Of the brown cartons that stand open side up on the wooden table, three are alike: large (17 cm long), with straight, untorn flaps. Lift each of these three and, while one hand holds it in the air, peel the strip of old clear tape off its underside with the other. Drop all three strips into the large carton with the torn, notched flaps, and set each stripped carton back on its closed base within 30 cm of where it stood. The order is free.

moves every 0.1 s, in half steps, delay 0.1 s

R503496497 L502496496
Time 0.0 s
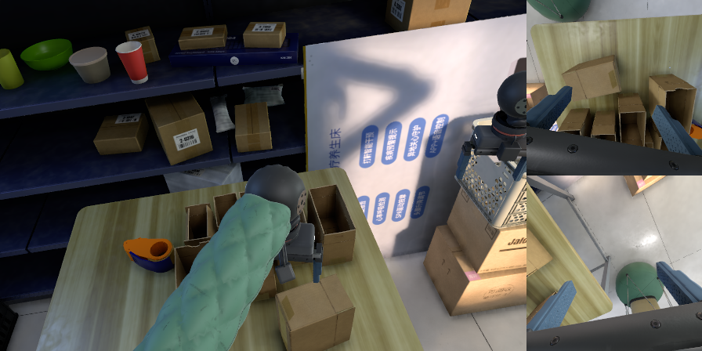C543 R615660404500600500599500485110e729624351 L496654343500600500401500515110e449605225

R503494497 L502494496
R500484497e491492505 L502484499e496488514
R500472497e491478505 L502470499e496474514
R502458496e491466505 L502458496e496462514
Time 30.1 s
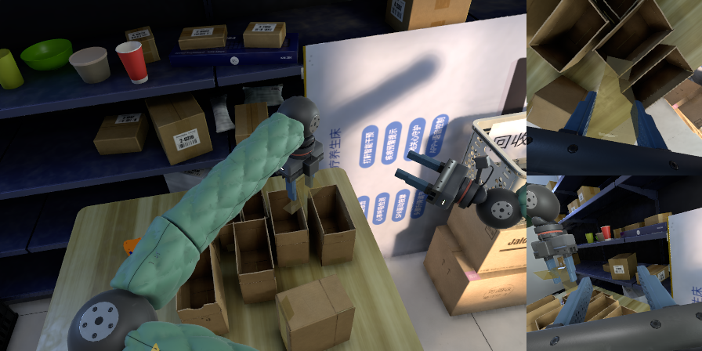C543 R569653414422484561562497579061e724606360 L503667405501600500577499564048e435626295

R503482495509510508500e486520509 L401490451501522502500
R506482495509510508500e486520509 L401490451501524502500
R505484493506510508500e483516508 L401490451498524501500
R505482493506510508500 L399490451498524501500
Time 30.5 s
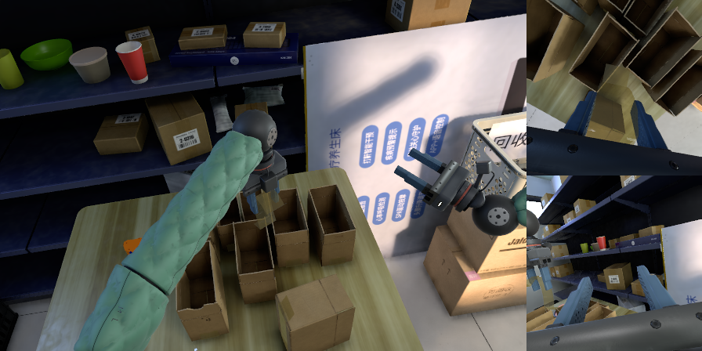C543 R569650413428477565567496574061e722608361 L481666395501600500587499550048e430633278

R504482492508510509500 L399490451498522501500
R504482492509510508500 L397490449501522502500
R504482492508510507500 L400490450501522502500e496528447
R505480493506510508500 L404492452500522500500e497528451
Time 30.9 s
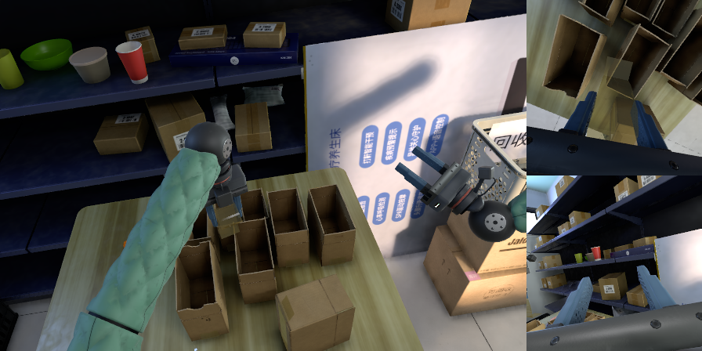C543 R570647412433470568572496569061e721610362 L462664386501600500593500537048e429637267

R505482493508510509500 L408500456500522500500e499524460
R505484493509510508500 L426520462498518501500e499520464
R505484493508510507500 L445546470500512503500
R505482493506510508500 L470570485501508502500
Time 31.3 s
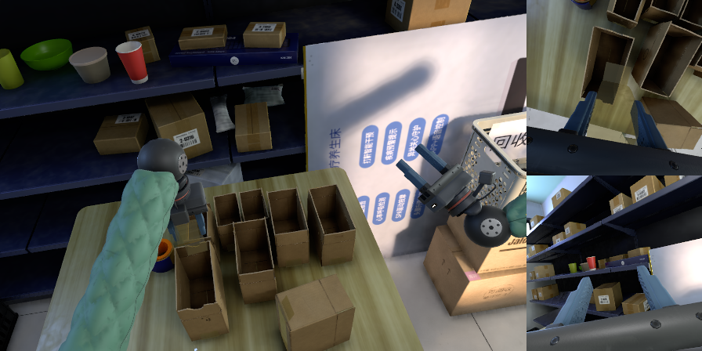C543 R570644411441462571578497563061e718613363 L441667376501600499598499521048e428645254

R507482492508510509500e478514508 L488590494
R507482492509510508500e478514508 L498598507
R504482492508510507500e478516508 L498598517500500500500
R504482492506510508500e481520508 L497590525
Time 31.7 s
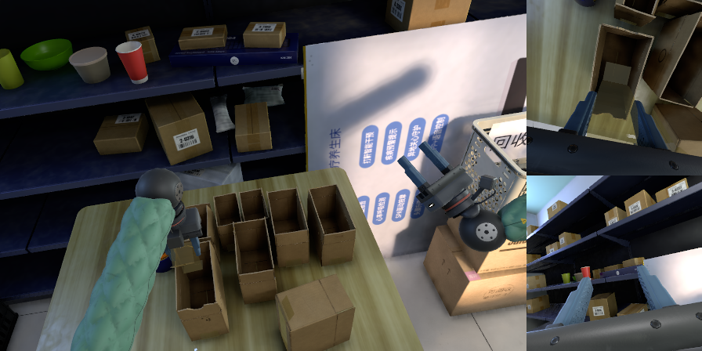C543 R571641410448456573582498557061e716615364 L438687377500600500598500519048e428645251

R505482491508510509500e474520509 L495586529
R504486492506508508500 L497562525501500502514
L499528514
hold
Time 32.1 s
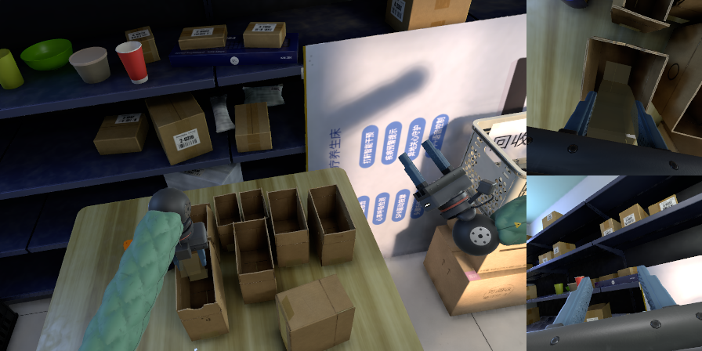C543 R571638409455450574585500552061e713618365 L437703382500600499598500518060e428643256

hold
hold
R503496497
hold
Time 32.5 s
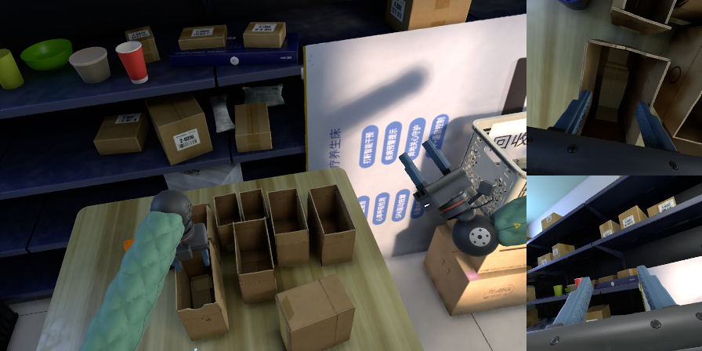C543 R572638409455450574585500552061e714618365 L437703382500600500598500519062e428643256

hold
hold
L503454497
L506416498500496500471
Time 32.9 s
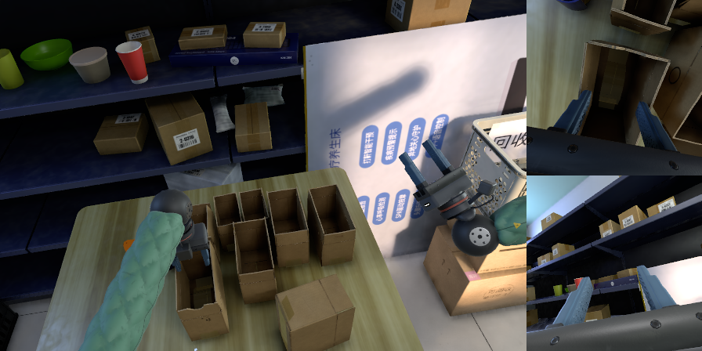C543 R572638409455450574585500552061e714618365 L437702382500600499598500518062e428643256

R502496499 L520420502500488500500
L535452508500480500500
R502498499 L548478515500472500500e502494537
L556496519500464500500
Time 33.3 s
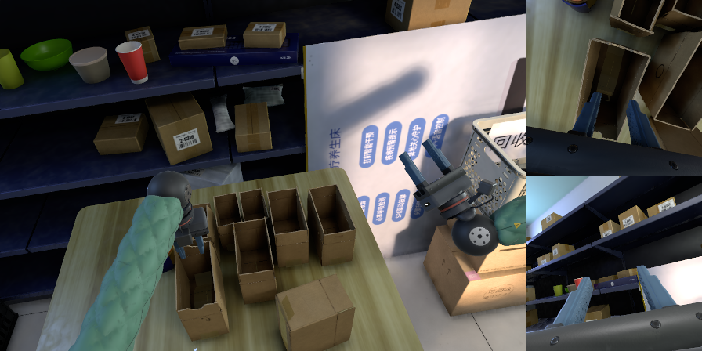C543 R572638409455450574585500552061e714618365 L441689383500600500596500526033e428642257

L559502519500462500500
L559504519500462500500
L559504519502462499500
L561504518502462499500
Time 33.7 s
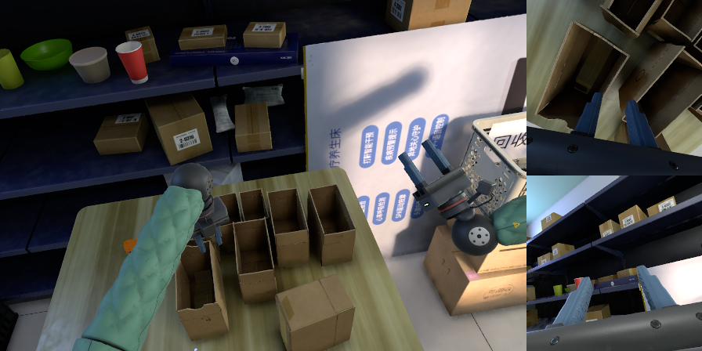C543 R571638409455450574585500552061e713618365 L452690388500600500586500551033e429640263

L559502519500462500500
L559502519500464500500
L559504519500464500500
L559504519500462500500
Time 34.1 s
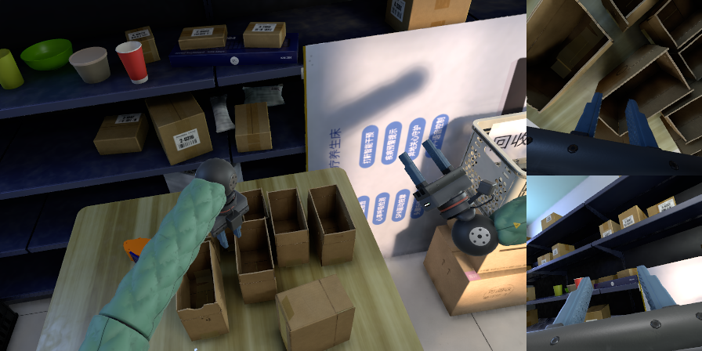C543 R572638409455450574585500552061e714618365 L466692393500600500567500575033e430636272

L559502519500462500500
R502496496 L561502518502462499500
L561502518502462499500
L559502519500462500500
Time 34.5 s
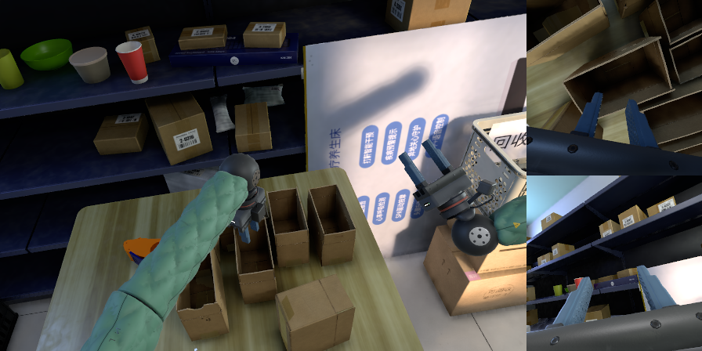C543 R572638409455450574585500552061e713618365 L477693397500600500547500589033e431634279

L559504519500462500500
L558504517500462500500
L559502519500462500500
L559502519500462500500e519478559
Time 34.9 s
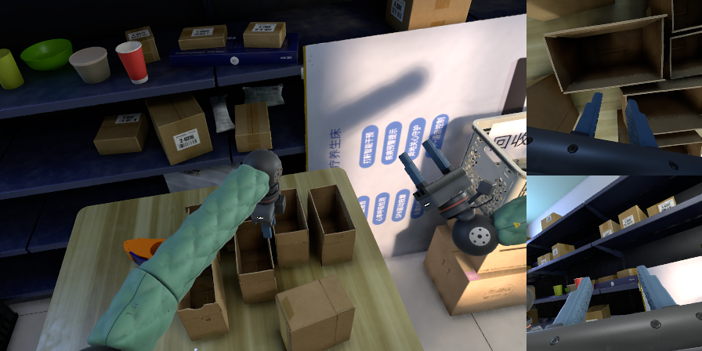C543 R572638409455450574585500552061e713618365 L489695401500600500520500598033e433631288

L561504518502464499500e521478558
L557502516502466499500
L536500509500478500500
hold
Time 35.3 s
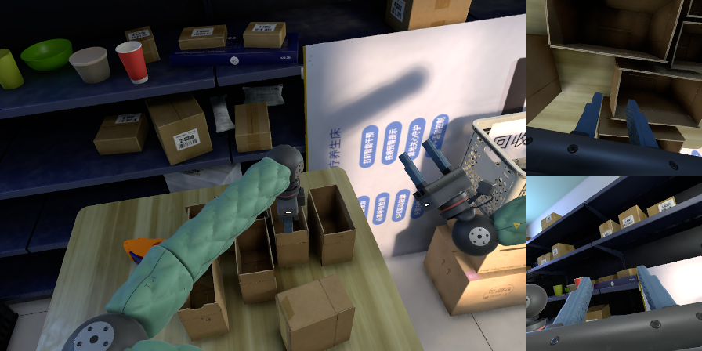C543 R572638409455450574585500552061e713618365 L502696406500600500491500600033e436627299

R502496496502500499500
hold
L500502497
L500536497500498500500
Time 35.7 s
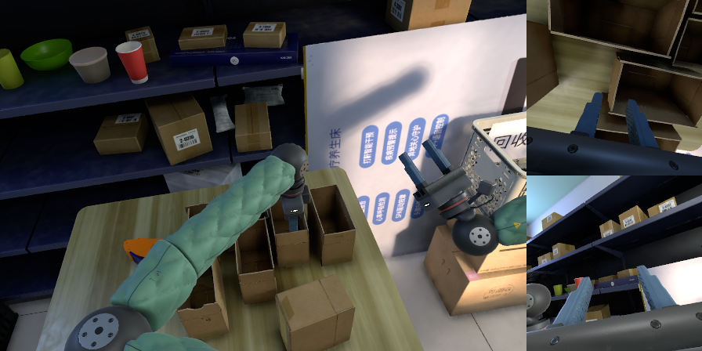C543 R571638409455450574585499552061e713617365 L502696406500600500490500600033e436627299

R502498499 L500574497
L500590497
L500586497
L500582497e511504527
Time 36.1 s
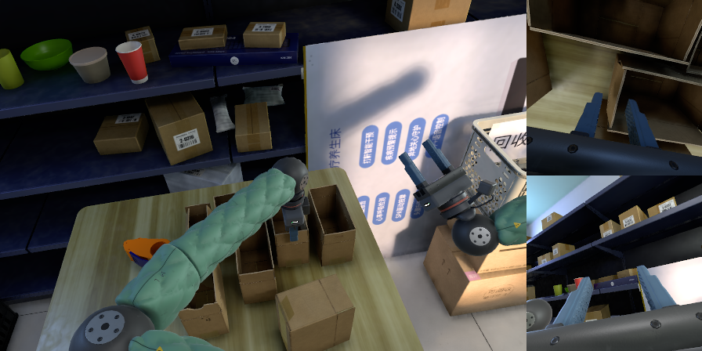C543 R572638409455450574585499552061e713618365 L502712406500600500489500599033e437630301

L500574497e512502531
L502542499
L502514496
hold
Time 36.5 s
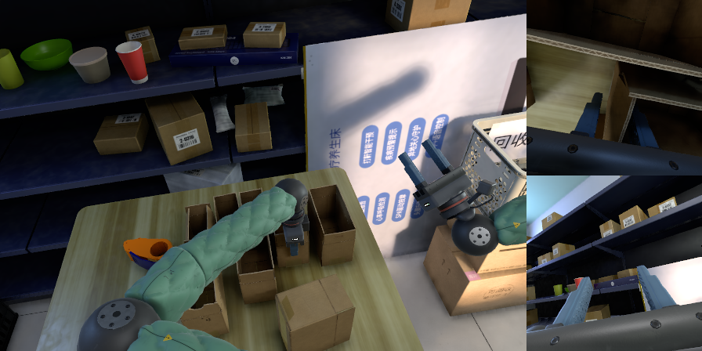C543 R571638409455450574585499552061e713618365 L502725406500600500489500599033e438630303

L502494496500500500467
L502494499
L502496499
hold
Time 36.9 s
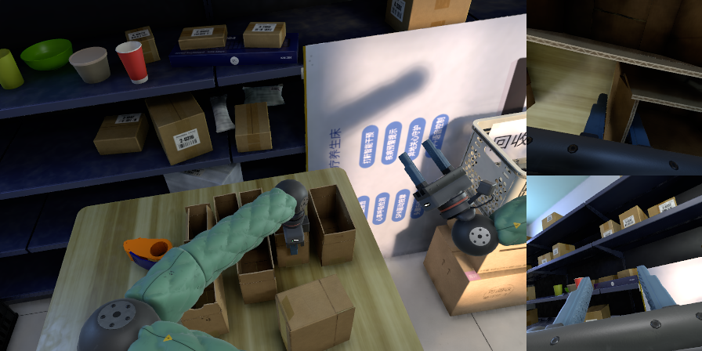C543 R571638409455450574585499552061e713618365 L502724406500600500489500599010e438631303

L503490497
L502452499
R502494499501500502500 L502410499
R502490499 L502388496
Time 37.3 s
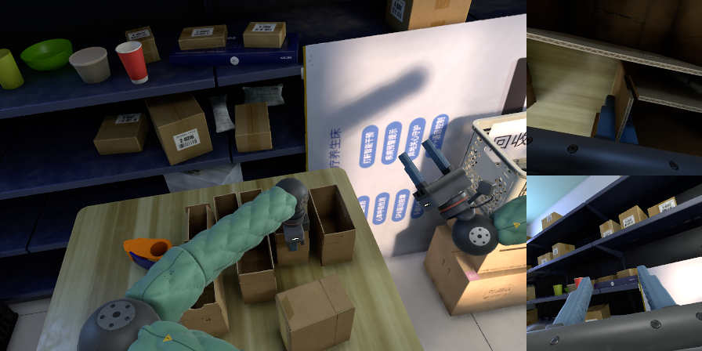C543 R571638409455450574585499552061e713618365 L502721406500600500489500599002e438630303

R500490497501500502500 L502386496
R500492497 L503388497
R502494499501500502500 L503388500e503476503
R503492500 L506388501500498500500
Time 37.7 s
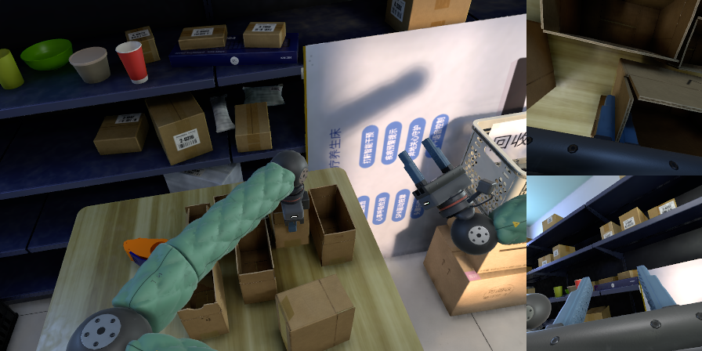C543 R571637409455449573585500552061e713618365 L502695406500600500489500599002e436627298

R502492499503500500500 L511390501500496500500
R502492499 L518394501500494500500
R500492500501500502500e487502503 L523390502500492500500
R500492500501500502500 L528394503500490500500
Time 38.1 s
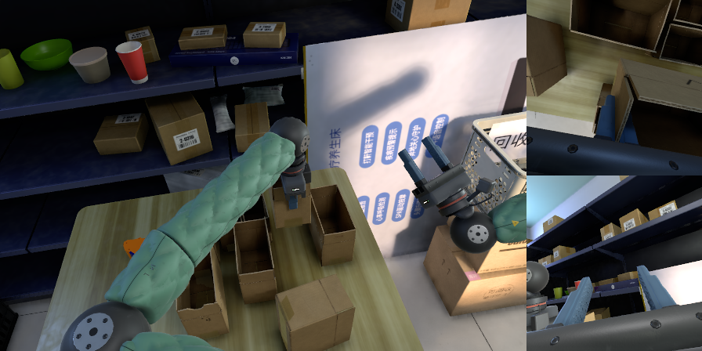C543 R571636410455448573585499552061e713618365 L504676407501600500487500599002e437624299

R500492497 L534394504500488500500e518462535
R502492499503500500500 L538396505501486502500
R502490499 L542396507501484502500
R502492499503500503500 L545400508500482500500
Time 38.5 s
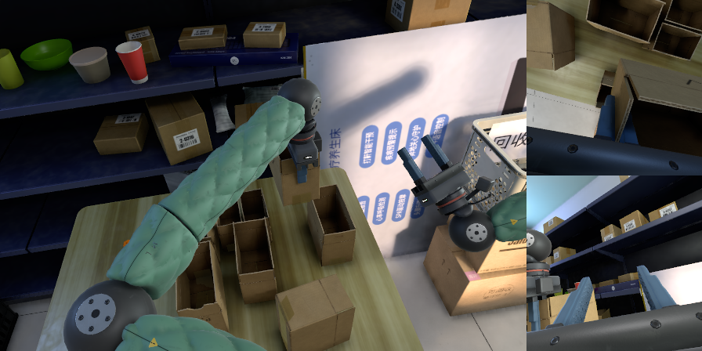C543 R571635410456447572585499552061e712617365 L510654408500600500478500598002e440617304

R500492497 L548400508500482500500
R499494498 L549398507500482500500e533450548
R502492499503500500500 L548398508500482500500e534444542
R500492497 L546398506500482500500
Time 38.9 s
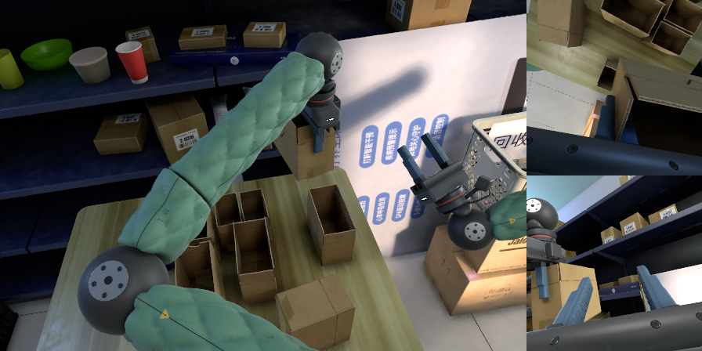C543 R571635411456446572585500552061e712617365 L519634410500600500465500594002e445608313

R500492497 L549400507500484500500
R500492497501500502500 L556410509500484500500
R502492499 L563422511503486500500
R502492499501500502500 L573438513501490502500e550452549
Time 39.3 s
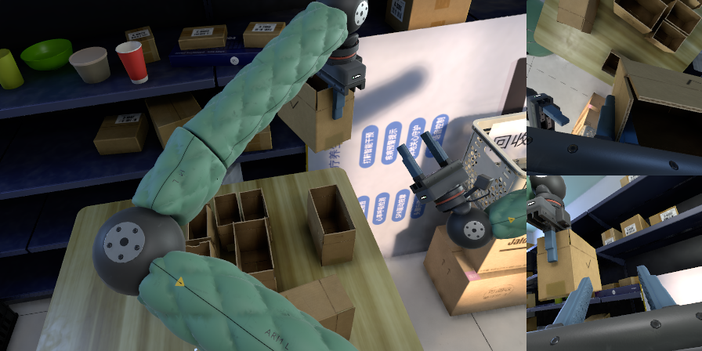C543 R570634411457444571586500552061e712617365 L529614413500600500454500589002e452597320

R502492499 L581454514500492500500e553454550
R500492497501500502500 L593470517e558460556
R500492497503500500500 L601486516e561470559
R499492498503500500500 L606494517e565472561
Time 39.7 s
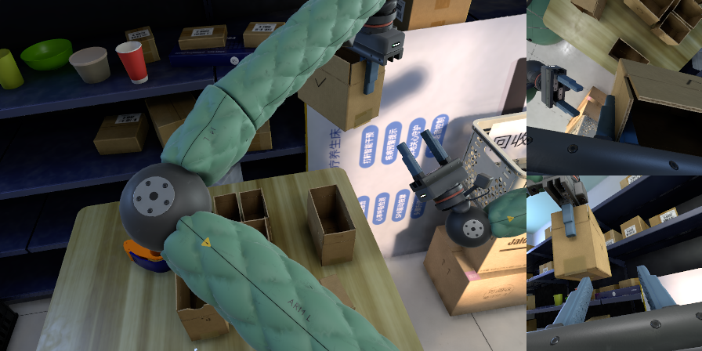C543 R570633411457444571586500552061e711617365 L546604416500600500449500586002e463587330

R500492500 L599496518e564476556
L564496510
L524496501
hold
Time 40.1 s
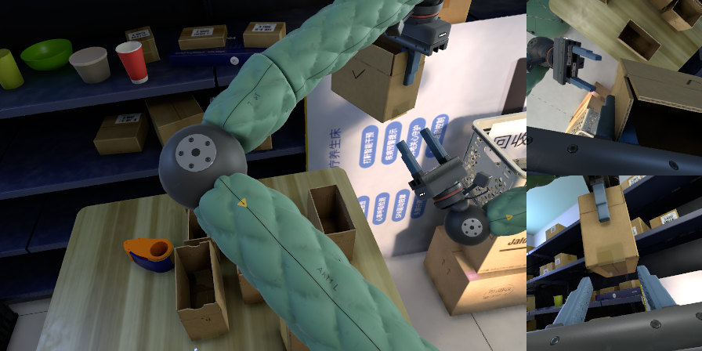C543 R570632412457443570585500552061e711617365 L565604420500600500449500586002e474581339

R499496496 L499496496
hold
hold
R506498498 L506496498
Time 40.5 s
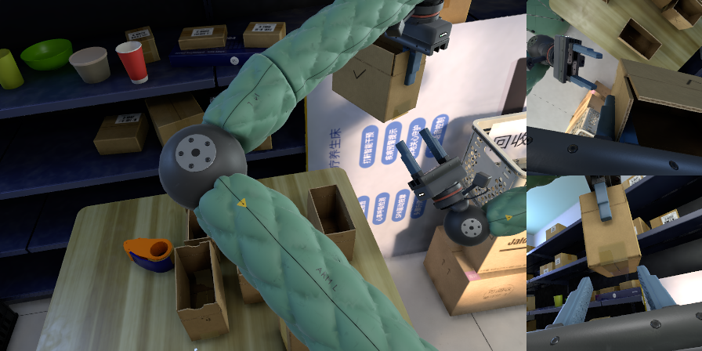C543 R570632411457443570586500552061e711617365 L565604420500600500449500586002e474582339

R506498498 L505496496
hold
hold
hold
